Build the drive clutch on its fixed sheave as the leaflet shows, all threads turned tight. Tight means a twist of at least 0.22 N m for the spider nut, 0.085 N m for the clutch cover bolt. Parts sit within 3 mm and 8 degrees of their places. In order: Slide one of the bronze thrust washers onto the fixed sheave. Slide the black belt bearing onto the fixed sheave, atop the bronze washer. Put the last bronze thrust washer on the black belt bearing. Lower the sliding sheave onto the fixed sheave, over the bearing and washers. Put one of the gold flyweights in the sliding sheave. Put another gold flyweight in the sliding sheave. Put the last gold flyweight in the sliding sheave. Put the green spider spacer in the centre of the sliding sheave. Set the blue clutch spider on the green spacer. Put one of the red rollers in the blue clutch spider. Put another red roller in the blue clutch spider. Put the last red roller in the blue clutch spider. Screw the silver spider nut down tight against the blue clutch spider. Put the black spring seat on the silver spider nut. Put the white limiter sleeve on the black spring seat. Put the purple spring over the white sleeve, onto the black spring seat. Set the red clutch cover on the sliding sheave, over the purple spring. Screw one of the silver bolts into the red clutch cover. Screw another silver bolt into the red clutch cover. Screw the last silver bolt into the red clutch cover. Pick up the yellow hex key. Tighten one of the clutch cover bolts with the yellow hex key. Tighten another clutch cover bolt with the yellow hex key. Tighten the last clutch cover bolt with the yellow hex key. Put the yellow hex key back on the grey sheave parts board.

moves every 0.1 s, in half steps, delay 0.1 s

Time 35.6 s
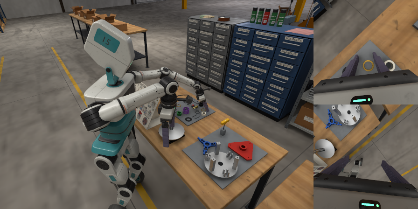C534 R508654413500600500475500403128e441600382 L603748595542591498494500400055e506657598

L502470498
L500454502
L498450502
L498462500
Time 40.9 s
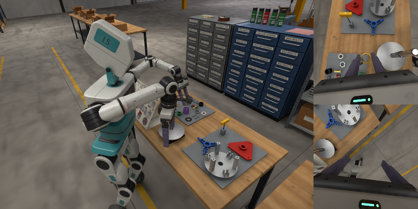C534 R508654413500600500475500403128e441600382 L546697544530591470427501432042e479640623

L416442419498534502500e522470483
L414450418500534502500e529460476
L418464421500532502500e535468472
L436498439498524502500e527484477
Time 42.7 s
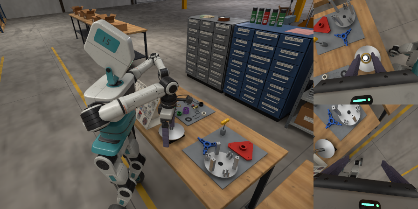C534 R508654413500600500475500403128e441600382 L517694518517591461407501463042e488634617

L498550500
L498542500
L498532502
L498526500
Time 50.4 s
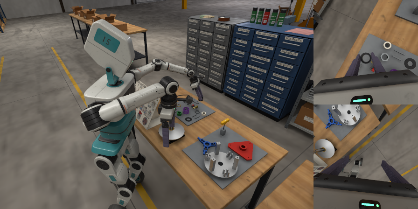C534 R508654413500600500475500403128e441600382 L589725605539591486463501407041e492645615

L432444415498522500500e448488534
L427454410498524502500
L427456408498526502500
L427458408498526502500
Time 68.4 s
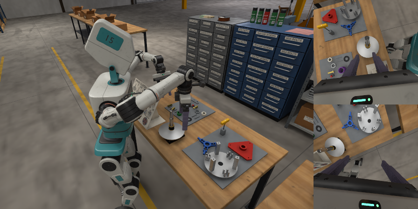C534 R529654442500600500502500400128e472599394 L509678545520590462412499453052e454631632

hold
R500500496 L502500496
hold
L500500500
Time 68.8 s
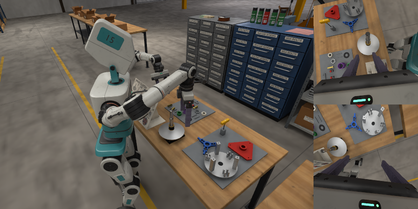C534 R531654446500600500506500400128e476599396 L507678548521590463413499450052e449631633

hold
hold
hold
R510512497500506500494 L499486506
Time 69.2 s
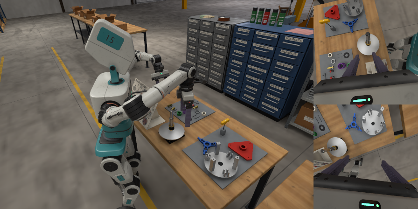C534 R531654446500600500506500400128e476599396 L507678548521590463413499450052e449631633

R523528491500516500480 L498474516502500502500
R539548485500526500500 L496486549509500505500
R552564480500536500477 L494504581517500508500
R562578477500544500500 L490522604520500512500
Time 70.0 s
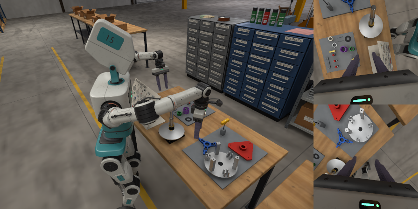C534 R550678439499600500460500408073e487609399 L504682578511597480413499450052e440635636

R571590473500550498485 L489540610522500512500
R570590476500548498500 L489534594519500510500
R566588476500542498493e540564533 L493526573515500508500
R550578482500532498500e532560528 L496518547511500505500
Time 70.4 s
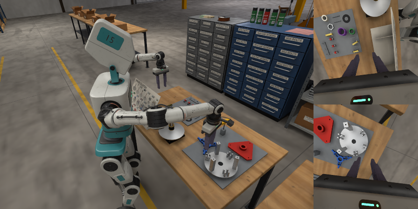C534 R566698433499600500429499430039e497621406 L501690601503600495413500450052e434639638

R533564488500522498500e518546520 L499510526506500503500
R518540496500512496500 L497504512504500502500
R506522499
R500510500
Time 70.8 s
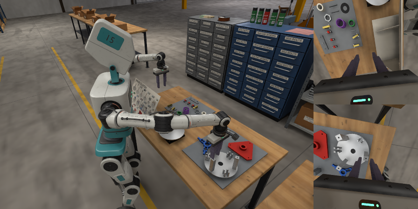C534 R573712430499600500417500444032e502632411 L501693608500600500413499450052e433640638

hold
hold
hold
hold
R498514500
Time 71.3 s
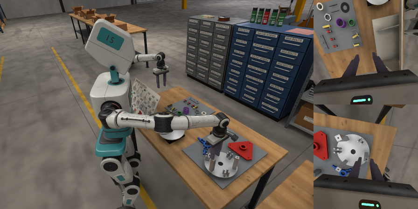C534 R573713430500600500417500444032e502632410 L501693608500600500413500450052e433640638

R498532500
R496546498500502502500
R498552498
R498554500
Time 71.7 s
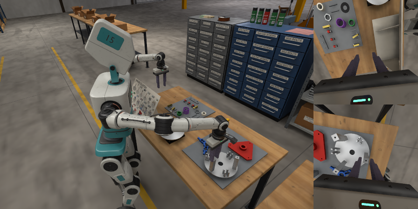C534 R573719430500600500417500444032e503635410 L501693608500600500413500450052e433640638

R498552502
R500552500
R502552500
R500550500
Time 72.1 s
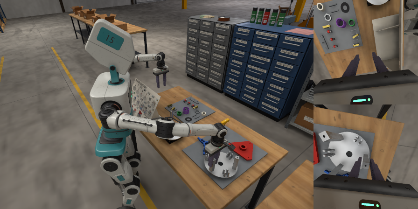C534 R573731430499600500417500445032e504641412 L501693608500600500413500450052e433640638

R500546500
R500534500
R502520500500500498477
R500508500
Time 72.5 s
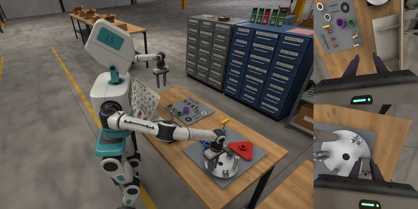C534 R573741430499600500417500445032e504647414 L501693608500600500413500450052e433640638

hold
R500500500
hold
hold
R498484502
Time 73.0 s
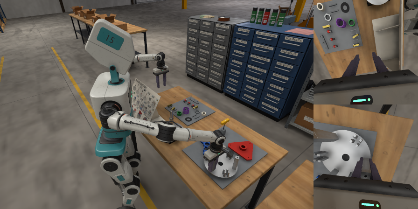C534 R573742430500600500417500445022e504648414 L501693608500600500413500450052e433640638

R493466507
R483440524
R473418545e483426462
R457402562
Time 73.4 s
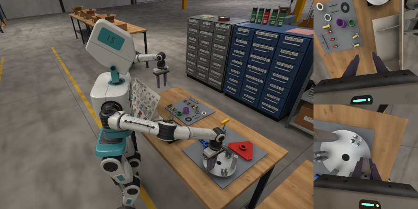C534 R569738432496600497417495445022e504644413 L501693608500600500413500450052e433640638

R444406569 L498500500
R438414574
R436422574
R437422576505500495500
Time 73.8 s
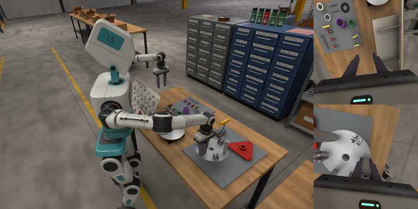C534 R557721445498600497417497445022e500628407 L501693608500600500413500450052e433640638

R437420578
R437420580e482448504
R437420578e483448508
R437422578e483450512
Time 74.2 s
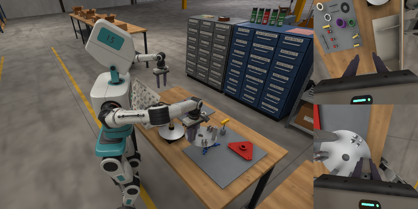C534 R542706461497600497417496445022e497617409 L501693608500600500413500450052e433640638

R437422576e482452516
R437422576e483452522
R437422576e481452526
R437422576e481454530
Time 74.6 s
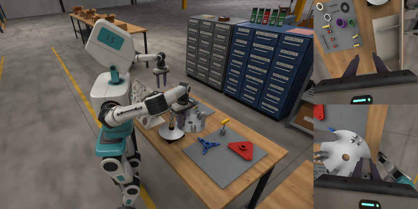C534 R528691477497600497417496445022e494607415 L501693608500600500413500450052e433640638

R435424576e480454535
R435426576e478454539
R435434578e479458543
R435464576e483468546
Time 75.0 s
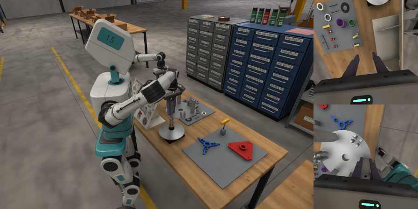C534 R513677494497600497417496445022e491597425 L501693608500600500413500450052e433640638

R440500570e490480548
R463532543e500498532
R488546518e507508511
R500538502e506506497
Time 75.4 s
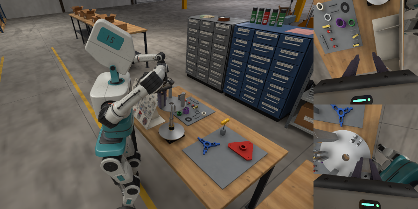C534 R500677508497600497417496444022e490594436 L501693608500600500413500450052e433640638

R504516502e501500494
R502500502e495496493
Re493492493
R502490500505500491500
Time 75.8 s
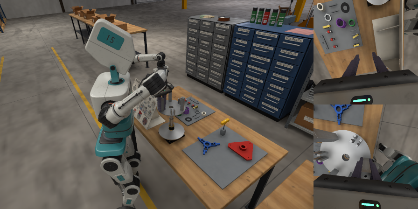C534 R500684508497600498417496445022e492596437 L501693608500600500413500450052e433640638

R504490502507500489500
hold
hold
R502490502505500493500
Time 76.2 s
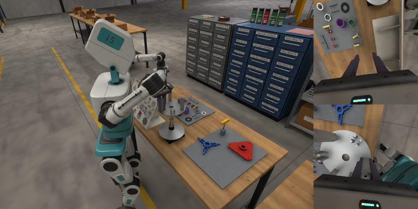C534 R500684508499600499417498445022e492596436 L501693608500600500413500450052e433640638

hold
R500492502505500491500
R500502502507500491500
R502514504507500491500
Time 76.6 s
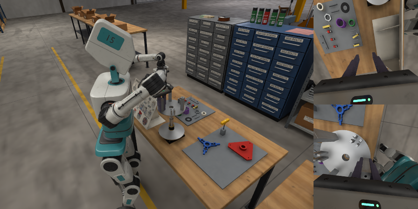C534 R500684508499600499417499445022e492596436 L501693608500600500413500450052e433640638

R504526502507500491500
R502536502e507512511
R500540502e508512515
R500538502e506510513
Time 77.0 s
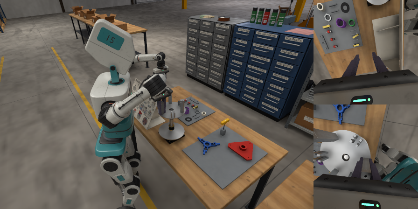C534 R500692508501600501417501445022e494598437 L501693608500600500413500450052e433640638

R502530500e503508512
R502520500e501506510
R502514500505500493500e499502510
R502514502e497500510
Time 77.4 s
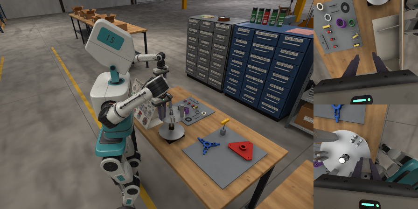C534 R500701508501600501417501445022e496602439 L501693608500600500413500450052e433640638

R502520502e499504512
R500528500e504510514
R502536500e506514515
R502538502e504514518
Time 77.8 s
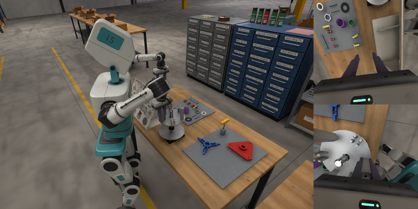C534 R500708508501600500417501444022e498604441 L501693608500600500413500450052e433640638

R500538502e504516520
R502534502e502512520
R502524502e500506516
R502518502502500500510e499502510
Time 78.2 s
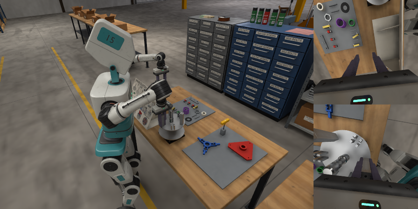C534 R500718508501600500417501445022e500609445 L501693608500600500413500450052e433640638

R502506502502500498508e498498504
Re496492500
hold
hold
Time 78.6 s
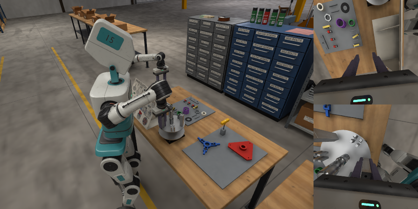C534 R500721508501600501417501445032e501610447 L501693608500600500413500450052e433640638

R498502496
hold
hold
hold
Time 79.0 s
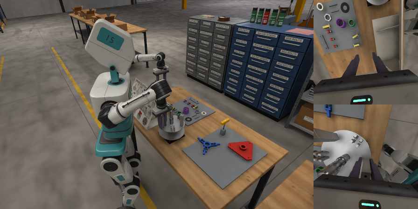C534 R500721508501600501417502445030e500609447 L501693608500600500413500450052e433640638

R500486500
R500468500
R500448500
R500430500
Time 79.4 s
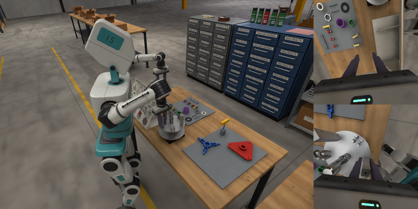C534 R500716508501600501417502445030e500608445 L501693608500600500413500450052e433640638

R500416500
R500412500e477464475
R500424500e478468481
R498442500e484480486
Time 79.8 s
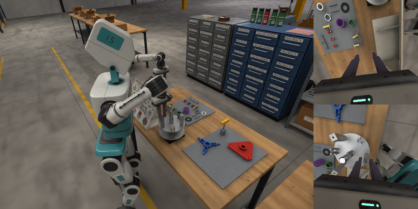C534 R500698508502600501417502445030e495601439 L501693608500600500413500450052e433640638

R500464500e491488491
R502482500
R500492500
hold
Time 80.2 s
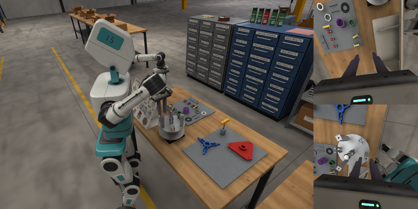C534 R500691508501600501417502445030e493597437 L501693608500600500413500450052e433640638

hold
hold
B500500495
B500500483
B500500466
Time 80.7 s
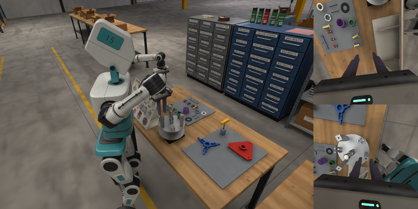C534 R500691508501600501416502445030e493597437 L501693608500600500413500450052e434640638

R502500498 L502498498 B500500451
R502500496 B500500441
L502500498 B500500437
B500500440
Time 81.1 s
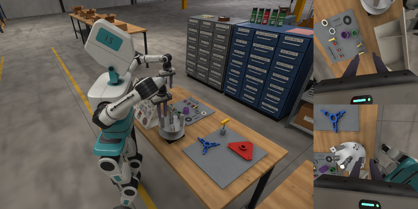C534 R501691496502600501410502457030e483597427 L515693595500600500407500463052e453640634

B500500449
B500500462
R500500502 B500500479
L498500502
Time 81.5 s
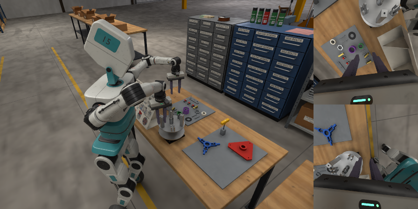C534 R499691482502600501404502472030e471597417 L529693577500600500402500478052e474640626

R500500504 L498500504
hold
hold
R500500498
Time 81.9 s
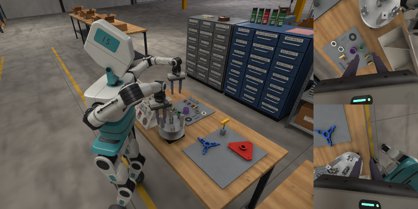C534 R499691482502600501404502473030e470597416 L530693577500600500402500479052e475640626

hold
hold
R500486496 L499514508500510500497
R498472484 L498532518500520500491
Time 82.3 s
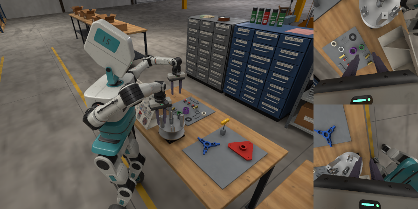C534 R499691481502600500404502473030e470597416 L530693577500600500402500480052e475640626

R497472454 L494554533502534498500
R493480422 L493572545502548498482
R492492398e454506417 L492586553500558498500
R490504384e445514412 L493594557500564496493
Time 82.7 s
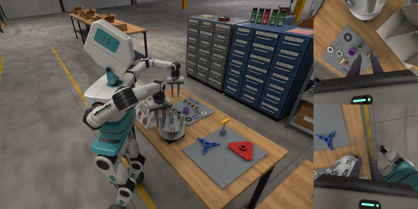C534 R498685469502600501404502473030e464596407 L529707585501600501401501510034e469643628

R490512382498500502500e443524414 L493598557502564496500
R490514382e440530419 L494596553502558496496
R492514380e437534425 L495584539500544498500
R490512380e433538431 L495566527500530498500
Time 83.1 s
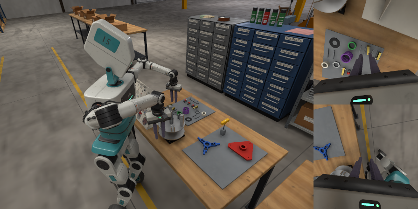C534 R496688443501600501404502473030e451601387 L527728597503600500415503553023e460647631

R490512380e432540440 L498542514
R490514382498500502500e433546446 L500522504500504500500
R492514382e438562449 L502510498
R492512386
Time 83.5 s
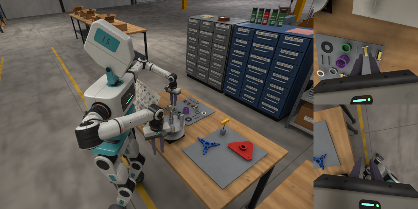C534 R493690417501600501404501473030e436611372 L527736599503600499421503561023e459647631

R492510402
R493508424e470540481
R496506452e482530488 L500500502
R499504474
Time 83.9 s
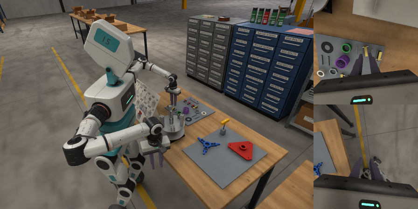C534 R492693398500600501404501473030e424623365 L527736599503600499421503561023e460647631

R501500488
hold
R500500500498500500500
hold
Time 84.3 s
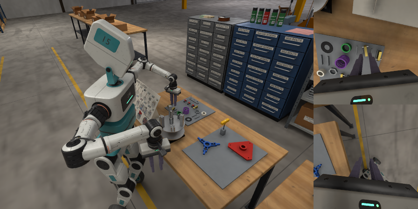C534 R492693396500600500404500473030e423625364 L527736599503600499421503561023e460647631

hold
hold
L498510500502502502500
L498522500503502506500
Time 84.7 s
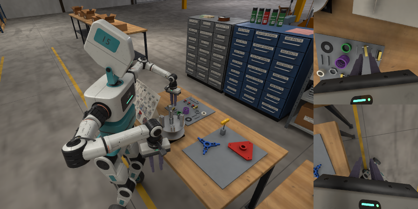C534 R492693396500600500404500473030e423625364 L527737599503600499421503561023e460647631

R502500500 L500528500
L500528500
L498528500
L500528500
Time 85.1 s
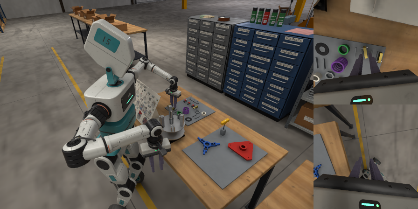C534 R492693396500600500404500473030e423624364 L526743599501600500421500561023e463647630

L500522500
L500514500500500500477
hold
hold
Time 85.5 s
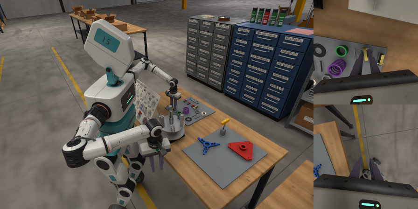C534 R492693396500600500404500473030e423624364 L526747599501600500421500561023e465647629

hold
L500500500
hold
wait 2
L500484500
